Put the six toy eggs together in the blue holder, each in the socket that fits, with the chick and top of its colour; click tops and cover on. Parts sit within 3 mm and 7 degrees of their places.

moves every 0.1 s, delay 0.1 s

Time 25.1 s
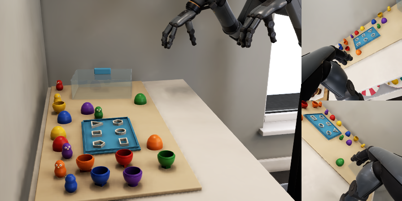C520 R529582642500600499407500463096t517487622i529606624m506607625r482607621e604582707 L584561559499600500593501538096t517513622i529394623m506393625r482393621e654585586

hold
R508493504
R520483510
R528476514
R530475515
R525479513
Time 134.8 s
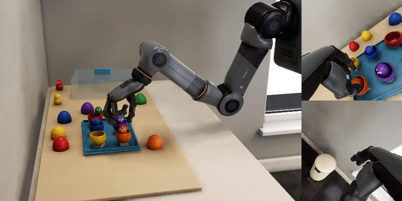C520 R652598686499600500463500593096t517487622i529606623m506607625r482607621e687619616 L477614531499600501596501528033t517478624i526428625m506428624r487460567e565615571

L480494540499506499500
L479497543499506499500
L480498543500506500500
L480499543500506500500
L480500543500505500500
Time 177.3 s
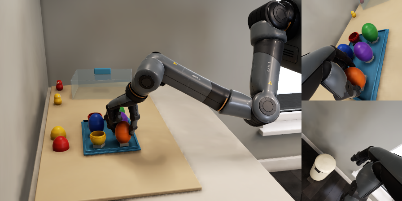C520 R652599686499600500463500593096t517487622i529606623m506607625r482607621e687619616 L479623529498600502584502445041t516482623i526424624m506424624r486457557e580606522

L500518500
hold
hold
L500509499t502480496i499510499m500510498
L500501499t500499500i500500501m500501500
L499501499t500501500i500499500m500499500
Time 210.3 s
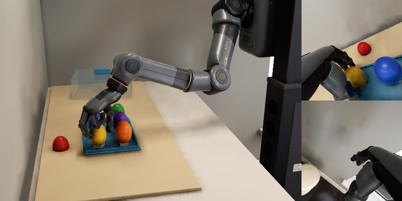C520 R644598742500600500473500596096t517487622i529606623m506607625r482607621e673619669 L459623525500600501585500553052t516488623i527419624m506420624r486457557e555600579

L499481500t501501500i500499500m500498500r500502507
L494474500500499500500r500501505
L487471499500498500500r500500504
L474476500500496500500
L463484500499494500500
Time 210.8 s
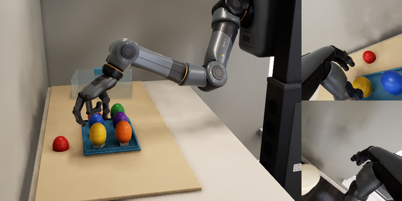C520 R644599742499600500473500596096t517487622i529606623m506607625r482607621e673619669 L453610524500600501583500556058t517490623i527416624m506416624r487460566e547594575

L457494499499494500500r500500501
L457504499499494500500
L463514500499494500500
L472521500499495500500
L483523500500496501500
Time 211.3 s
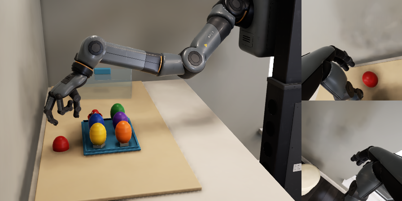C520 R644599742499600500473500596096t517487622i529606623m506607625r482607621e673619669 L434612524501600500577499564057t517490623i527416624m506416624r487460567e532584577

L492520500500497501500
L497512500
L499504500
hold
hold
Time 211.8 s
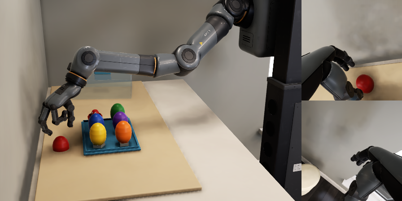C520 R644599742500600500473500596096t517487622i529606623m506607625r482607621e673619669 L430619524500600500575499566057t517490623i527416624m506416624r487460567e528583580

L500511501
L500522501
L500527500
L500526500
L501520500
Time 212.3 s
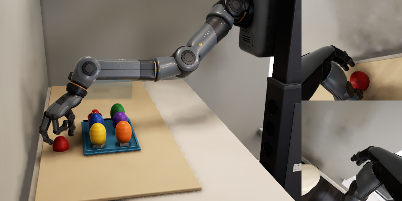C520 R644599742500600500473500596096t517487622i529606623m506607625r482607621e673619669 L430628524500600500575499566057t517490623i527416624m506416624r487460567e528585581

L501513500
L501506500
hold
L500500500
hold
Lt500497500i500503500m500502500
Lt500494500i499506500m500505500
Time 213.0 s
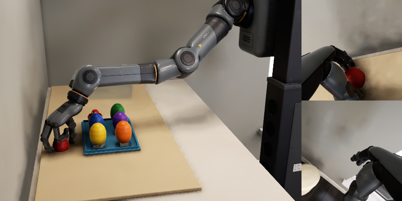C520 R644599742500600500473500596096t517487622i529606623m506607625r482607621e673619669 L430633524500600500575500566057t517490623i527416624m506416624r487460567e528586582

hold
Lt500495500i500505500m500504500
Lt500496500i500505500m500504500
Lt500501500i500500501m500504500
Li500499500m500504500
Lt501497500i500501500m500500501
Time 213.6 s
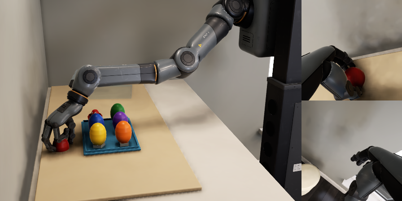C520 R644599742500600500473500596096t517487622i529606623m506607625r482607621e673619669 L430633524500600500575500566046t516485624i526422625m506423624r487460567e528586582

Lt501489499i500505499m500502500r500500498
Lt501483498i499508499m500504499r500500497
Lt501484498i499508499m500506498
L500499500t501484498i499510499m500508498r500500497
L500496500r500500497
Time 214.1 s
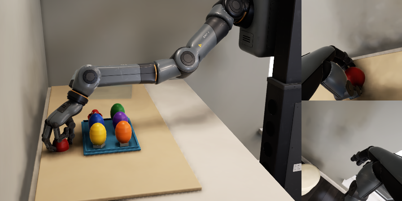C520 R644599742500600500473500596096t517487622i529606623m506607625r482607621e673619669 L430633524500600500575500566044t517483623i526423625m506423625r487460564e528586582

L500488500
L501480502t501484497r500500497
L504473507
L508468514500501500500
L512467523500502500500r500499497
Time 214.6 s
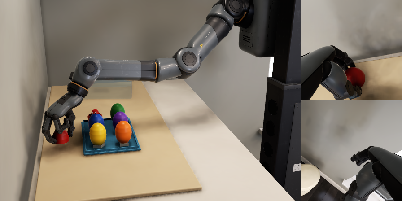C520 R644599742500600500473500596096t517487622i529606623m506607625r482607621e673619669 L431623527500600500575500566043t516484624i526423625m506424624r487460560e531587581

L517471531500502500500
L520477536500502500500
L521483539501503499500
L522490541501503499500r500499499
L523496542501502499500
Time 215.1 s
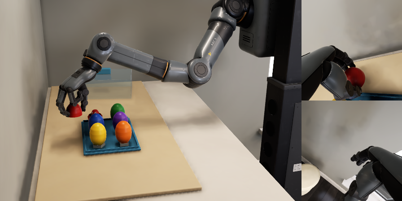C520 R644599742500600500473500596096t517487622i529606623m506607625r482607621e673619669 L440610542499600499577501563043t516484623i526423625m506424624r487459557e539596582

L521502539501502499500
L518508534501502499500
L513513523501502499500
L507515514
L503510506
